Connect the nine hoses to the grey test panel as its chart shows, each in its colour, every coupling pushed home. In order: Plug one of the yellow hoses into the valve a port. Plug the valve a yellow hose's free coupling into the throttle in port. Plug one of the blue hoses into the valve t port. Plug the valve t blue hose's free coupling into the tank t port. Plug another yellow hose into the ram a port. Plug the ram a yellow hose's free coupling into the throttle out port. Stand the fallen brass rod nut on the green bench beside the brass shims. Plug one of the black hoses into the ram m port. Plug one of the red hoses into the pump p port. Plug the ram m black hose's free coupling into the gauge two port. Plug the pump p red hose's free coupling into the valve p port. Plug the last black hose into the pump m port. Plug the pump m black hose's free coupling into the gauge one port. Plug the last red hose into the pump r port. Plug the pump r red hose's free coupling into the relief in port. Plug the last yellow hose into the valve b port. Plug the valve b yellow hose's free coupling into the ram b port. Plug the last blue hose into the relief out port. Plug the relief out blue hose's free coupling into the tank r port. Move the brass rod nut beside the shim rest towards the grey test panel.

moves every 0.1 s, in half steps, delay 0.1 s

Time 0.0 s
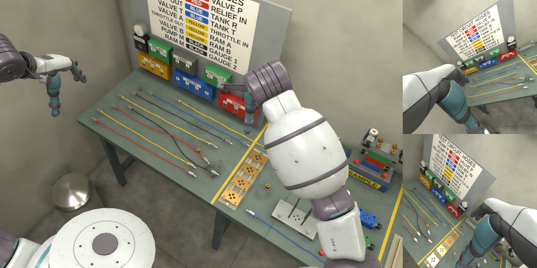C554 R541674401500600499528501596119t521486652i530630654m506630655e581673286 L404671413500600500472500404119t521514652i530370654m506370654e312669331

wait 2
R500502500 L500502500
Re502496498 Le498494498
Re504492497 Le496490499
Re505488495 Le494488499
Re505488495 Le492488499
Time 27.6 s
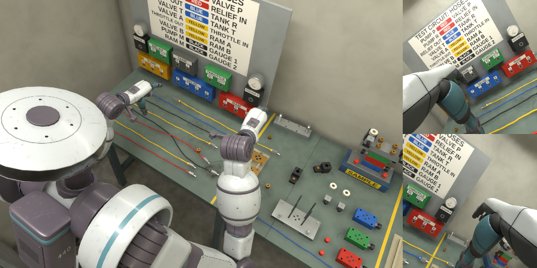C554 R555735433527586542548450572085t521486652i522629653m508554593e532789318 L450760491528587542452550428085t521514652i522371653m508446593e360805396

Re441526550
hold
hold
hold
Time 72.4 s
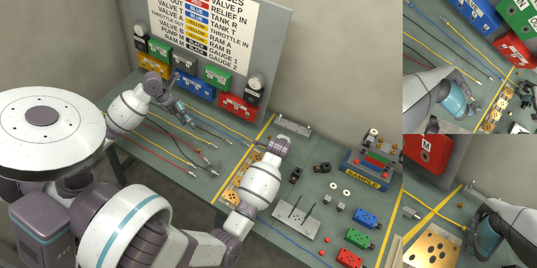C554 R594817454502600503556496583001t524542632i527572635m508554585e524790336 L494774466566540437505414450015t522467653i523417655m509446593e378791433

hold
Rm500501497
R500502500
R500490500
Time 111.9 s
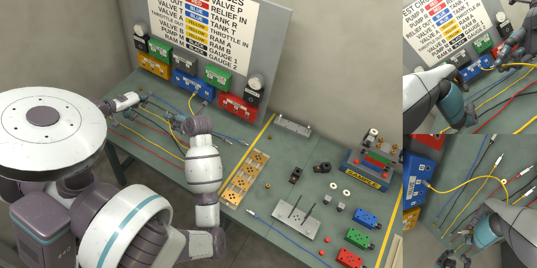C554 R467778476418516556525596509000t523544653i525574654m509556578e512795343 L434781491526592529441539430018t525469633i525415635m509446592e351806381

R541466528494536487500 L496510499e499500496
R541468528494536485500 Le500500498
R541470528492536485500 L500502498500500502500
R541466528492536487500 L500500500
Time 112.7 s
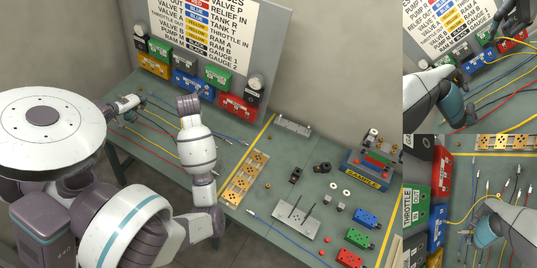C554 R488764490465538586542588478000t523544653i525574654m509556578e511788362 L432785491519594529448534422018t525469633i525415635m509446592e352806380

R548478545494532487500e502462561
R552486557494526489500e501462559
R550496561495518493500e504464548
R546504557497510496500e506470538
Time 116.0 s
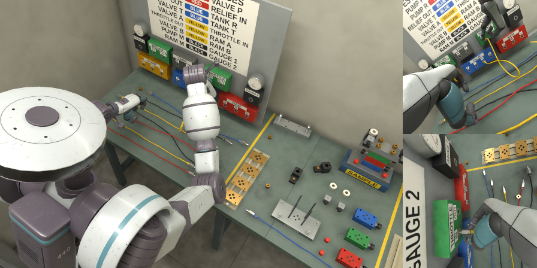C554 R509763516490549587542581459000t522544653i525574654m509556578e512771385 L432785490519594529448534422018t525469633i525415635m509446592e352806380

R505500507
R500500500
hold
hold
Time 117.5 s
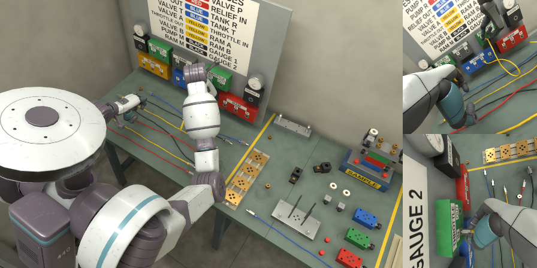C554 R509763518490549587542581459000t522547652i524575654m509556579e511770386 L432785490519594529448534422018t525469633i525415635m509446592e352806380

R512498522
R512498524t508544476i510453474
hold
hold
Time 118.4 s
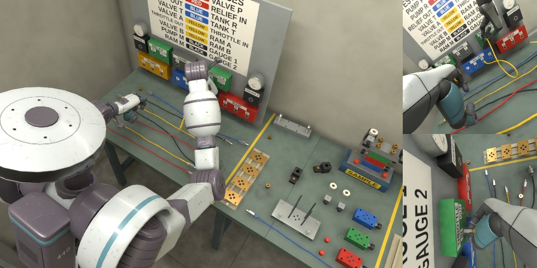C554 R510762519490549586541581459000t518549651i523577655m509556578e511769388 L432785490519594529448534422018t525469633i525415635m509446592e352806380

R496502499
R496502499
hold
hold
Rt504523490i505473490 Lt500499500
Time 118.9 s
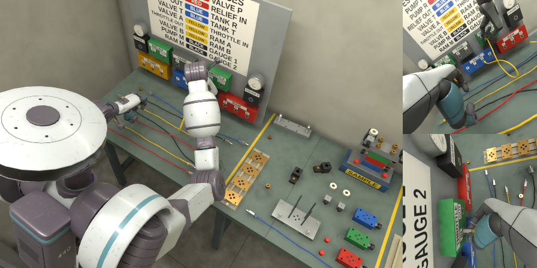C554 R510762519490549587542581459000t520549651i524577655m509556578e511769387 L432785491519594529448534422018t525469633i525415635m509446592e352806380

Rt499500500i500499500 Lt500496499i501503499m500500499
Rt499500500i499501500 Lt499499500i500501500m500500501
Rt499500500 Lt500498499i500502499m500499500
R498500500500498500500t500500499i499500499 Lt500495498i500505498m500500497
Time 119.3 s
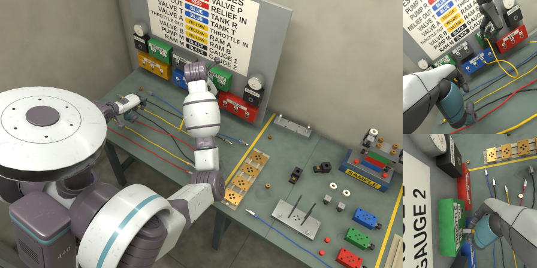C554 R510762519490549587542581459001t520547652i524580655m509556578e511770387 L432785491519594529448534422015t524467633i526416635m509446592e352806380

R497498496t500499499 L499500504t500501500i500501500m499500500
R501488480t500495499i499504499m500500501 L500502522496500503500t500498500i500503500m500500499
R501480457500498500500t501486501i499507500m500499507e519510477 L499506547493500505500t500503502i500497502m500500502
R497480432502488500500t501488502i498507500m500498509e529522455 L498508577489500506500t500502501
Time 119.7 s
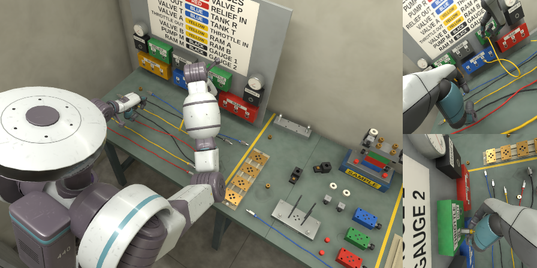C554 R509761517490549587542581459003t520545651i523582655m509556578e511770387 L432785492518594528448533421013t524465632i526419634m508446591e352806382

R490486414502476502500t501492502i499503500m500498509e532536434 L499512597487500508500
R483492406505468503500i500499500m500500504e532540424 L499512608485500510500
R479496404505462503500i501497500m500500503e537536417 L497512610485502510500
R475502407505460503500t501500500i501496500m500500503e563518411 L497512610485502510500
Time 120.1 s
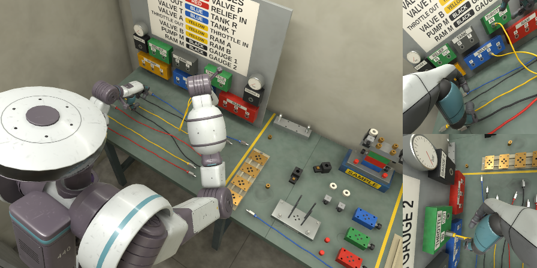C554 R506758498474546585547583470017t521533653i522587655m509554588e518777374 L431788514511598517445520419016t524467633i526416635m509446593e355803403

R472506411505460503500i500497500m500500503e563510411 L497514610487500510500
R467514422503460504500m500501503e540514421 L501524607487500510500
R461522433501458504500e520518434 L506536600489500508500
R455532444499458504500e513518443 L510554588493500505500
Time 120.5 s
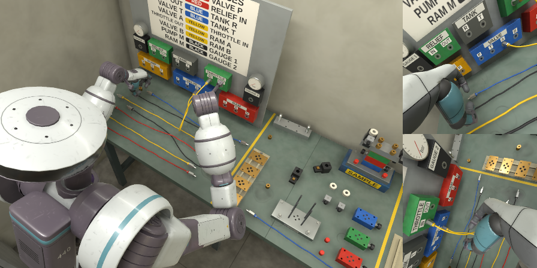C554 R499759479450543575552584486015t521533653i523583655m509554592e528781356 L430792537504600506444507418016t524467633i526416635m509446593e360794425

R452538453499460504500e508516450 L517568568497500505500
R453540457500460502500 L519562544
R451540457500460502500 L516546522
R451540457498460502500 L509526507
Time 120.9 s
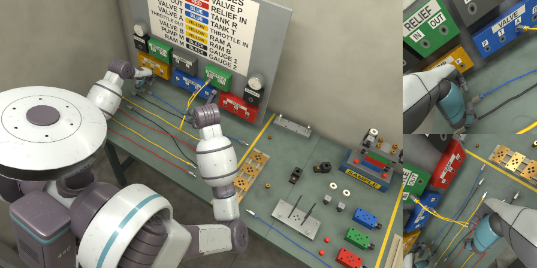C554 R488767468430542558553585501015t521533653i523583655m509554593e530784345 L433805550502600502444502417016t524467633i526416635m509446593e366790435

R451538461499462504500
R463530470500470502500
R476522479500480502500
R488510490
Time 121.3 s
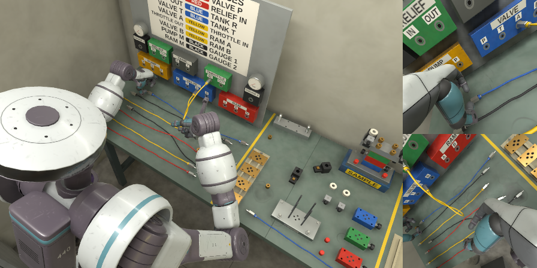C554 R478774460418541540549586514015t521533653i523583655m509554593e530786339 L434807550502600503444503417016t524467633i526416635m509446593e367790434

R495504497500496500500
hold
hold
L500502500
L500506502
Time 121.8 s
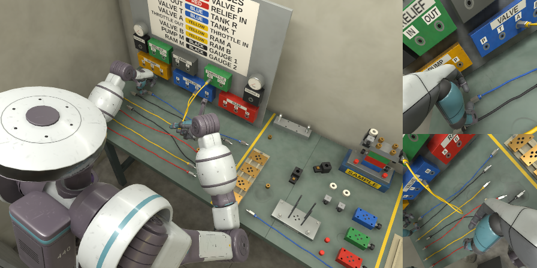C554 R477775459416541537549586515015t521533653i523583655m509554593e530786337 L434807550502600503444504417016t524467633i526416635m509446593e366790434

L501510504
L503510504
L503510504
L501510504
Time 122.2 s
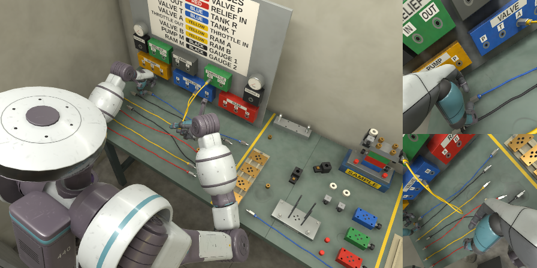C554 R477775459417541537549586515015t521533653i523583655m509554593e530786338 L434809551502600503444503417016t524467633i526416635m509446593e367790434

L500510502
L500512500
L500512500
L500512500
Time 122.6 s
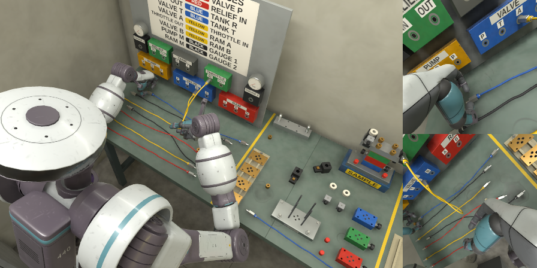C554 R477775459417541537549586515015t521533653i523583655m509554593e530786338 L434811551502600503444504417016t524467633i526416635m509446593e367790433

L500510500
L500512500
L500512502
L500512500
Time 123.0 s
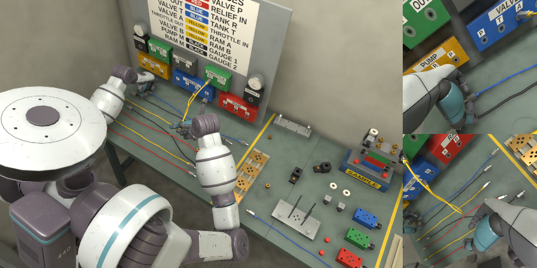C554 R477775459417541537549586515015t521533653i523583655m509554593e530786338 L434813551502600503444504417016t524467633i526416635m509446593e367791433

L500510500
L500512500
L500512500
L500512500
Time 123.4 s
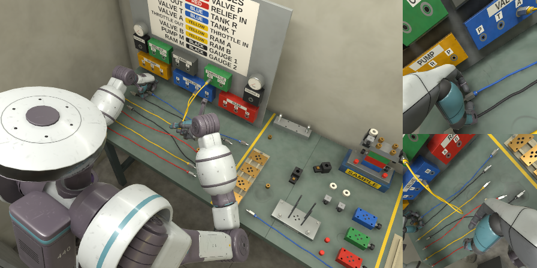C554 R477775459417541537549586515015t521533653i523583655m509554593e530786338 L434816552502600503444504417016t524467633i526416635m509446593e367791432

L500500500i499500500
hold
hold
hold
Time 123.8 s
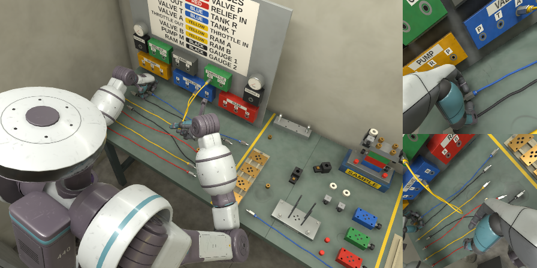C554 R477775459416541537549586515015t521533653i523583655m509554593e530787337 L434816552502600503444503417016t524467633i525416635m509446593e367791432

hold
hold
L500502500500502498500t500498500i500502500
Lt500495500i501505500
Li501505500
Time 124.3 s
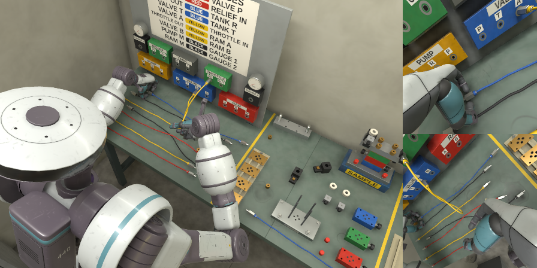C554 R477775459417541537549586515015t521533653i523583655m509554593e530786338 L434816552502600503443504418016t524467633i525417635m509446593e367791432

Li501505500
Li500505500
Lt500498500i500505500
Lt500498500i501505500
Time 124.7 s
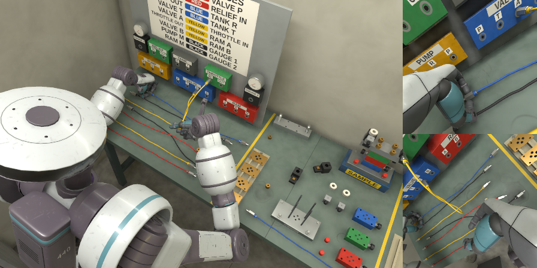C554 R477775459416541537549586515015t521533653i523583655m509554593e530786338 L434816551502600503443504418008t524463633i526423636m509446593e367791432

Lt500497500i501505500
Lt500499499i500502499
Lt501494497i501506497m500500498
Lt501490496i502510495m500501496
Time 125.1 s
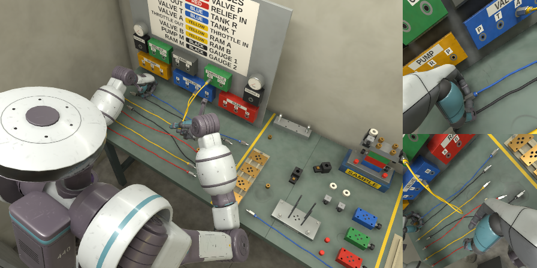C554 R477775459416541537549586515015t521533653i523583655m509554593e530786338 L434816552503600503443504418005t524462634i527427636m509446593e367791432

L500500500t501489496i502511495
Lt501489496m500500496
L500498500m500500496
L500486500m500500496
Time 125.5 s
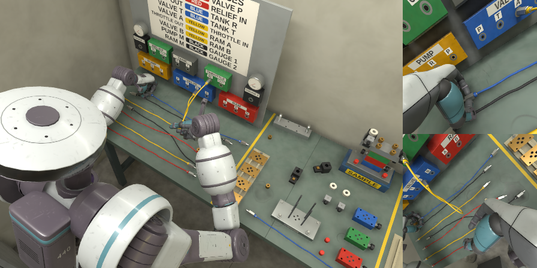C554 R477775459416541537549586515015t521533653i523583655m509554593e530786338 L434816551503600503443504418003t524461633i527429635m509447588e367791432

L498472500t501493498i501506498m500500496
L497454496
L494444489t501493497i501507496m500499497
L478458465502504498500t501491497i502509496
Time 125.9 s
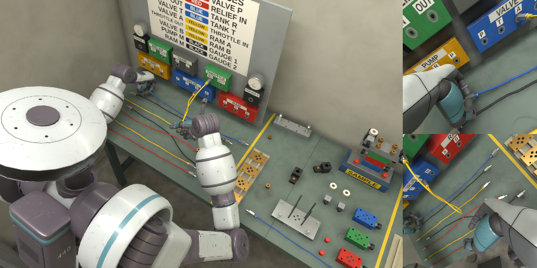C554 R477775459416541537549586515015t521533653i523583655m509554593e530786338 L434811551503600503443504418001t524459633i527429636m509446583e366790433

L462482439505508495500
L453498422507510493500t501490496i502510495m500499499
L452498419507510491500e441530422
L462496417505512491500i501511494m500499498
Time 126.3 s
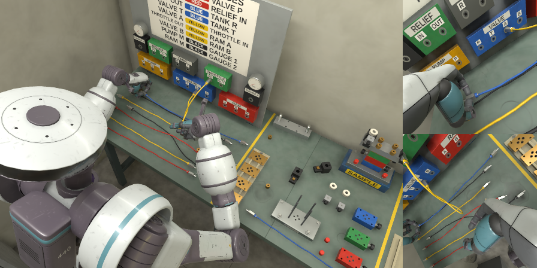C554 R477775459416541537549586515015t521533653i523583655m509554593e530787337 L427805540506600507440509421001t524459633i528429636m509445581e357794425

L474496415507512491500
L490490414508514489500
L506484412508516487500
L523478417508516487500
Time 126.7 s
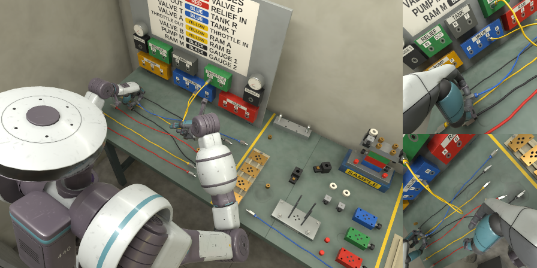C554 R477775459416541537549586515015t521533653i523583655m509554593e530787338 L422803522514598512434518427002t524459633i527429636m509444579e346799408

L536478423508516487500e495514444
L547476430508516487500e502512449
L550476431510516488500e503510455
L550474431510516488500
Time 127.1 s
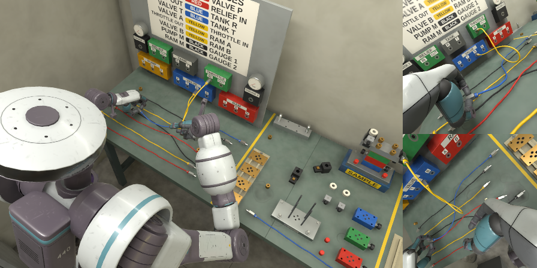C554 R477775459416541537549586515015t521533653i523583655m509554593e530786337 L429799508523596516429528436002t524459633i527429636m509444579e343802395

R498502500 L550476431508516487500
R485504508 L550472433510516486500
R471512519 L550474433510516486500e504506461
R452522530500502500500 L548474436510516486500e506508463
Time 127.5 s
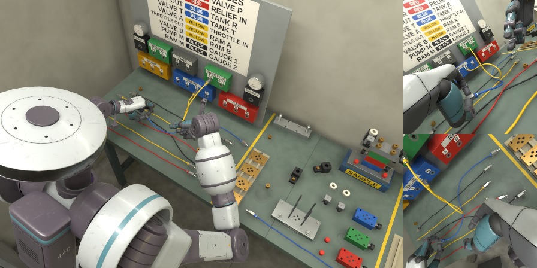C554 R476775459416541537549586515015t521533653i523583655m509554593e530787338 L442792491535591521425541448002t524459633i527429636m509444579e343803386

R443526536 L546476436508516487500e505506467
R448524531498502500500 L540480445506512489500
R463512522 L530482459507510491500
R480508511 L519492477
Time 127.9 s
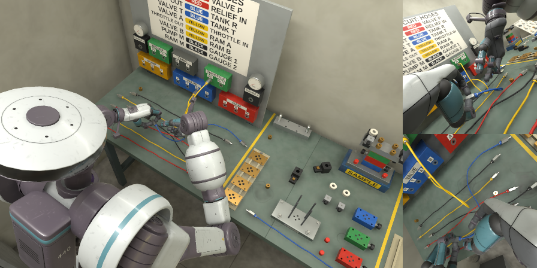C554 R466780465417541537548586515015t521533653i523583655m509554593e523789344 L451787480544587523424550459002t524459633i527429636m509444579e345805379

hold
hold
hold
R496506501507500503500
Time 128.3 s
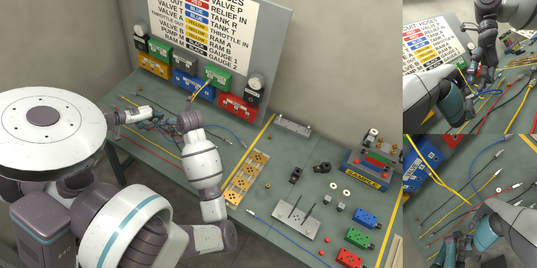C554 R462781467417541538549586514015t521533653i523583655m509554593e521790346 L454786476547585524424553462002t524459633i527429636m509444579e345805377

R488512502511500506500
R482518503514498510500
R479518505514498510500
R475516508509500507500
